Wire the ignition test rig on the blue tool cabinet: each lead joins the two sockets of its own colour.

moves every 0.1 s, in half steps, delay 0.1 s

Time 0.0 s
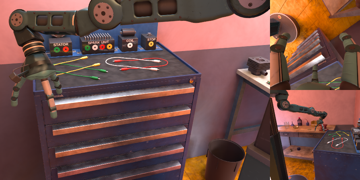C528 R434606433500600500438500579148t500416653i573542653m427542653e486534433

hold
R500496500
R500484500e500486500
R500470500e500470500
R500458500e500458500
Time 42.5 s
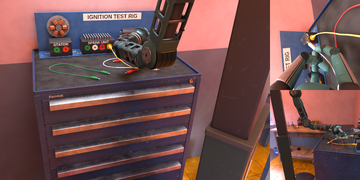C528 R519594558522541589456585471015t500529604i508504649m492504649e527569443

R493500500495452496500
R494504498488458496500
R496506499482462494500
R496506502479464495500
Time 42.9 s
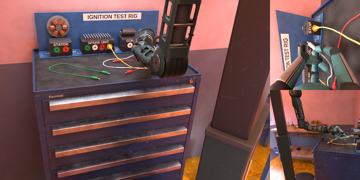C528 R516594558492546589472584454015t500529604i508504649m492504649e532570436

R493506502476464492500
R489506504473464490500
R484506508470460490500
R477508511464456488500
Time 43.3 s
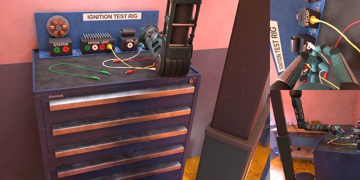C528 R514596558474562574492575434015t500529604i508504649m492504649e533569440

R468512516455458484500
R466518519446466482500
R469514515450480483500
R476508509460490483500
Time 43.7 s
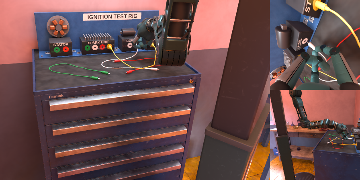C528 R508600561466585539520547414015t500529604i508504649m492504649e532564460

R485504504477498491500
R493498500492500497500
R500498497
hold
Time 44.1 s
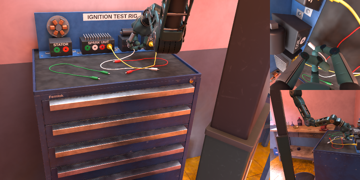C528 R505601561471592525524533409015t500529604i508504649m492504649e531561465

hold
Rt500501503i490494495m510494495
Ri485491489m515491489
Rt500500499
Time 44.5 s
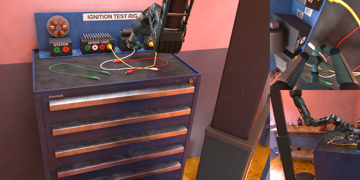C528 R505601562471592526524533409014t500529605i507504649m493504650e531561465

R501500498
Rt500499498
hold
Rt500500501m513492490
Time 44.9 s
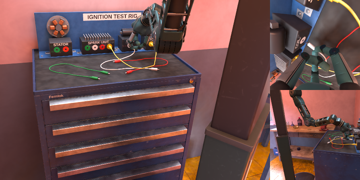C528 R505601561470592526524533409013t500529604i507504649m493504649e531561465

hold
hold
R498500503506498502500
R496502509512498504500
R496502509
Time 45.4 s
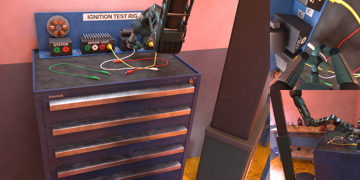C528 R505601563469590529525538411013t500529605i507504649m493504649e531562464

R496500509
R496498509
R496500512
R496500512
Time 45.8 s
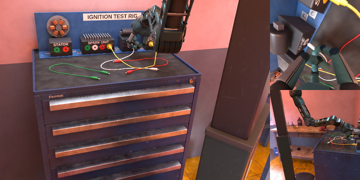C528 R504601565469590530525538411013t500529605i507504649m493504649e531561466

R495498514
R495498516
R493496520
R492496521
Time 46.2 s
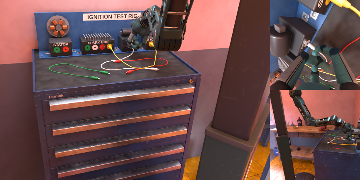C528 R504601566469590529525537411014t500529605i507504649m493504649e531560468

R492496524
R492500524
R491498526
hold
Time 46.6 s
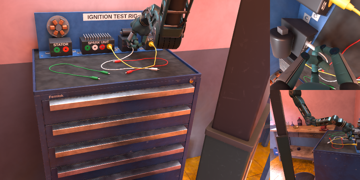C528 R503601567469591529525537411015t500529605i507504649m492505649e530558470

hold
R493500520
R494500515
R496500509
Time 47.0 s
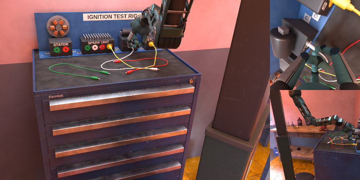C528 R503601567469590529525537411015t500529605i508504649m492504649e530559470

R496500505t500500501
R498500503
Rt500500502
hold
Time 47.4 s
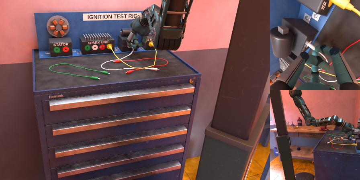C528 R503601567469590530525538411014t500529606i507504649m493504648e531560468

hold
Rt500500497i503502499m497502499
Ri508504499m492504499
Rt500500498
Ri509505500m491505500
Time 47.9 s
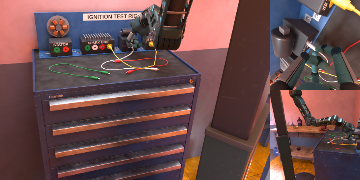C528 R503601567469590530524538411022t500529604i512507647m488507647e530559469

R500500500t500500501i506503503m495503503
Rt500500502i502501504m499501504
Rt500500502i498499503m502499503
Rt500500502i498499503m502499503
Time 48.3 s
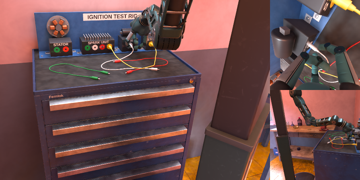C528 R503601567469590530525539411029t500529606i517510651m483510651e530559469

hold
hold
hold
R505482494
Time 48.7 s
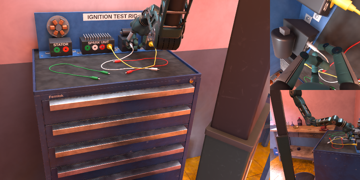C528 R503601568469590530525538411027t500529607i516509653m484509653e530559469

R511466488500502503500
R514458488504506518500
R510460490507510538500
R506462489510518557500
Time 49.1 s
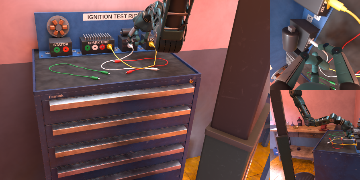C528 R505592565458584534515544411027t500529607i516509653m484509653e533562465

R501466488510526570500
R497468488511532576500
R494468488510536574500
R491470488507536575500
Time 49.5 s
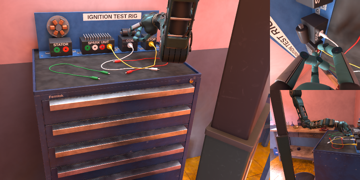C528 R504584563431549553469546417027t500529607i516509653m484509653e535567452

R488470489504536575500
R488472489501538573500
R491474488499538572500
R492474487500536570500
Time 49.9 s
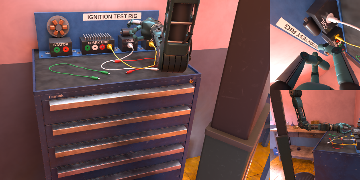C528 R502577561433509573429518432027t500529607i516509653m484509653e533569442

R494478485498534566500
R495480484497534565500
R497484483496534566500
R499490482494534565500
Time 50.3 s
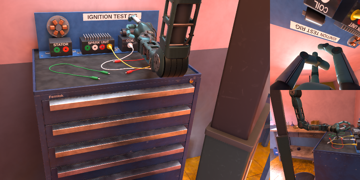C528 R501572558457482588415476453027t500529607i516509653m484509653e531570437

R499494482492534564500
R499500482490534564500
R498504479487534565500
R499512477482532564500
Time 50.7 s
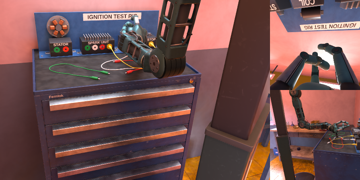C528 R502571554492476597429433478027t500529607i516509653m484509653e527570437

R499518477479532562500
R498524476476530562500
R496528475474530563500
R496530475471528563500
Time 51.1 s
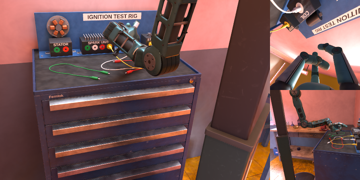C528 R502577548523497597467406505027t500529607i516509653m484509653e523569441

R495532474469528562500
R495532474469528559500
R497532473468528561500
R499530472468528561500
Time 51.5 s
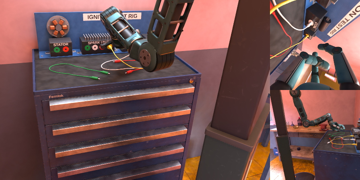C528 R502585542536533587515406529027t500529607i516509653m484509653e520567445

R501528471466528559500
R504526471464528558500
R505526469462528559500
R507526468460528557500
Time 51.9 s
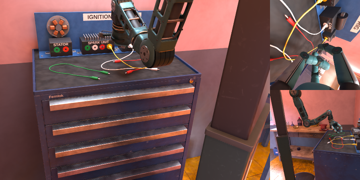C528 R502592534530569566561433543027t500529607i516509653m484509653e522567450

R509524467458528556500
R509522464458528553500
R509522462457526555500
R510520460455524554500
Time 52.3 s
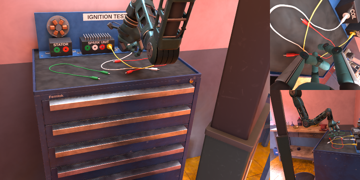C528 R503598526507593535589478541027t500529607i516509653m484509653e528566453

R510518460454524553500
R509514462454522553500
R509510462456520552500
R508508466463518543500
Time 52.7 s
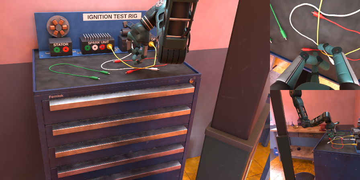C528 R505601516471596504593527524027t500529607i516509653m484509653e535566454

R506506475473512530500
R502504487485506516500
hold
R498500499
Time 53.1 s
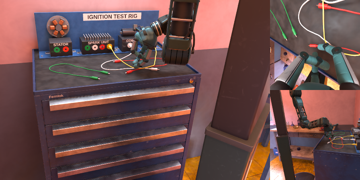C528 R505602512457590494589543513027t500529607i516509653m484509653e537566454

hold
hold
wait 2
R496508499
R491518498
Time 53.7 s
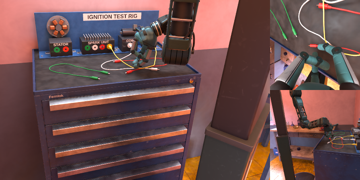C528 R505602512458590494589543514027t500530607i516509653m484509653e537566453

R491524498
R491524498
R494520498501500498500
R497516500
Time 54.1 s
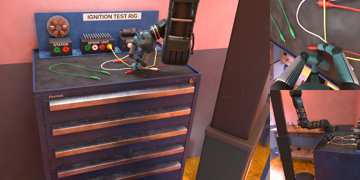C528 R503607512458591494589542514027t500529607i516509653m484509653e536566452

R497512500
R500506500
R500506500
Rm498501500
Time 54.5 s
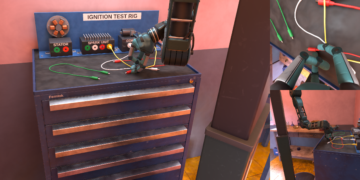C528 R503608512458591494590542514026t500529607i515509652m485508652e536566452

hold
Ri502501501m497502501
Ri492495500m508496501
Ri485491491m516491491
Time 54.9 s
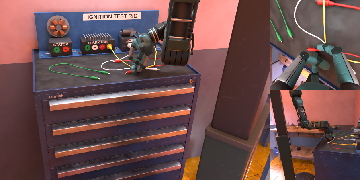C528 R503609512458591495590542514025t500529607i514508652m485509652e536566452

hold
Ri489494492
Ri492495495m507496495
Rm506496496
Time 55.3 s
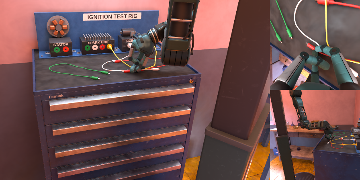C528 R503609512459591494590542514015t500529607i508505649m493504648e536567452

hold
Rm505497497
hold
Rt500500498i492496496
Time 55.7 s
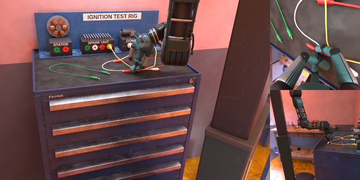C528 R503609512458591494590542514015t500529607i508505649m492504649e536567452

hold
hold
R486488505504506511500
R470476510511514523500
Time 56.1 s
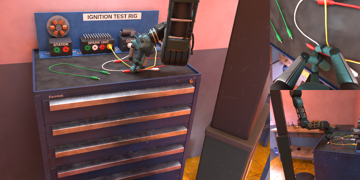C528 R503609512458590495589543514015t500529605i508505650m492504649e536567452

R455466517515524534500
R441462519519532541500
R432462522521536545500
R423468523520538547500
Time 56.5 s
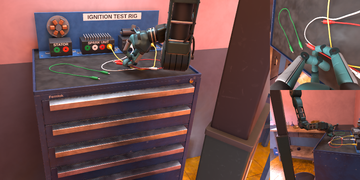C528 R491601517436575516577564504015t500529605i508505650m492504649e535569441

R421480526518540543500
R419488525513542540500
R424494526507542530500
R432500524502542521500
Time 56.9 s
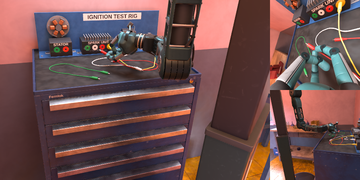C528 R473596523426551544553584492015t500529605i508505650m492504649e533570431

R435502521494538511500
R437504518486534505500
R438504516482532501500
R438506514478530496500
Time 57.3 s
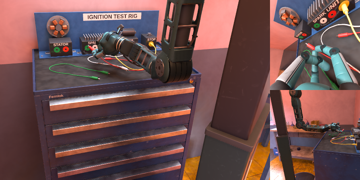C528 R460596529437549560542587473015t500529605i508505650m492504649e531570431

R439504512475528494500
R443504513472528494500
R449504512472528494500
R450504513470528493500
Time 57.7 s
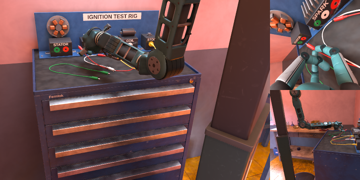C528 R447597531452563561537577448015t500529605i508505650m492504649e523569438

R452504514467530491500
R452506514464528488500
R454510511459522485500
R457510511457516483500
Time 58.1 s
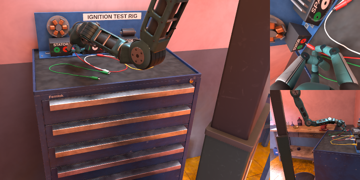C528 R437599534469581550529558424015t500529605i508505650m492504649e507563450

R467506508462510487500
R479502505472504491500
R493500502484502495500
R500498500
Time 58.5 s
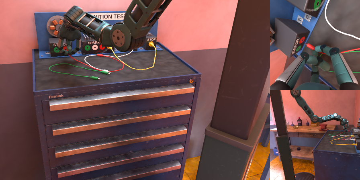C528 R431601535479593530528535411015t500529605i508505650m492504649e497555458

hold
hold
Rt500499498i490494494m510494495
Rt500499499i485491489m515491489
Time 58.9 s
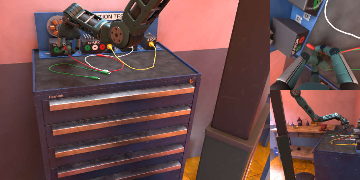C528 R431601535480593529528534410015t500529605i508505650m492504649e497555458

hold
Rt500500501
Rm513493490
Rt500501501
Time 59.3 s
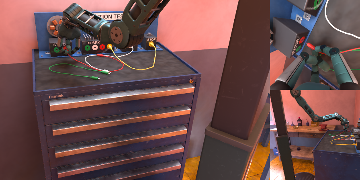C528 R431601535480593529528534410013t500529604i507504649m494504648e497555458

Rt500501502i486492490
hold
hold
hold
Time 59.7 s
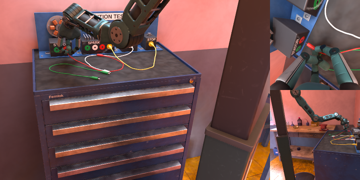C528 R431601535480593529528534410013t500530606i507504649m494504648e497555458

R499500502504504501500
R496500505508508503500
R496502505508508503500
R496500505508508503500
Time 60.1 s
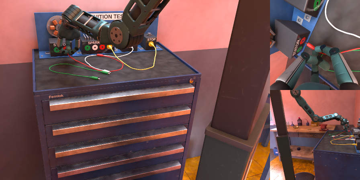C528 R431601536480592534523538411014t500530606i507504649m494504648e497556458

R495500506506506502500
R496500509
R496498512
R497500510
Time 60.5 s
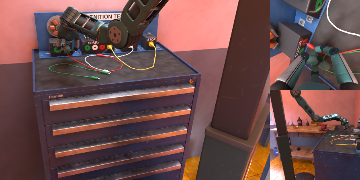C528 R430601538480591537520541411014t500530606i507504649m494504648e496555458

R496500512
R495498514
R494498515
R494498518
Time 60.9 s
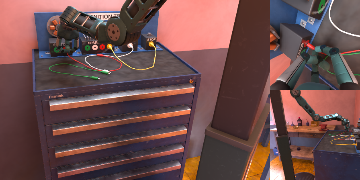C528 R429601539480591537521540411014t500530606i507504649m493504648e494553460

R495498521
R493498522
R493498522
R492498524
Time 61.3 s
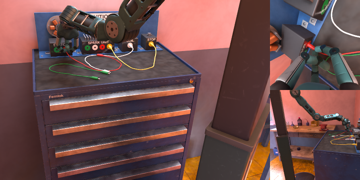C528 R429601540480591536521540411014t500530606i507504649m493504648e493551462

R492500524
hold
R494500518
R496500515
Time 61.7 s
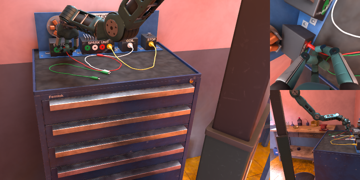C528 R428601541480591536521540411014t500530606i507504649m493504648e493551462

R498500509
R499500504
R499500504
hold
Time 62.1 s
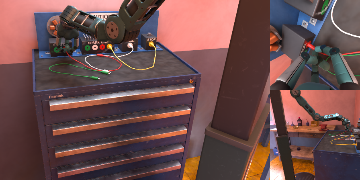C528 R429601540480591537521540411014t500530606i507504648m493504648e494552461

hold
Ri508504499m492504499
hold
hold
Ri510506502m491505502
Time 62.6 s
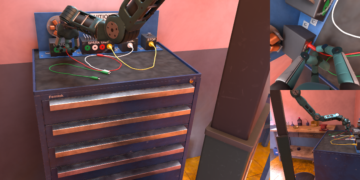C528 R428601541480591537520541411023t500530606i513508647m487508647e494552461

Rt500499498i504502504m496502504
Ri500500503m500500503
Ri497499503m503498503
Rm502499502
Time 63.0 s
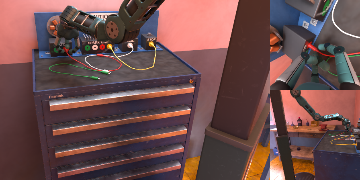C528 R429601541480591537520541411027t500529604i516509651m484509650e494552461

hold
Rm500500501
Rt500501501
Rt500501502
R501496498t500488525i499499500m501499500
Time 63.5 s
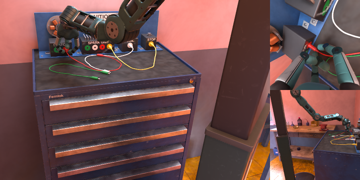C528 R428601541480591537520541411026t500529605i515509652m484509652e494552461

R505482494t500456545i500500501
R507468488503498500500t500459539
R507464488511490496500t500470521
R506470489522482491500t500487506
